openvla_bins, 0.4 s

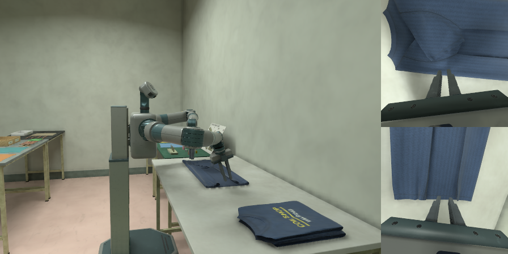R 225 308 1558, 29 94 18, 93 -32 20, 25. L 9 231 1958, -1 99 11, 46 11 -88, 17. Base. Camera 520, 1 -99 -11

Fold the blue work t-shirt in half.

138 125 154 128 117 127 50 128 128 128 128 128 128 34 128 128 117
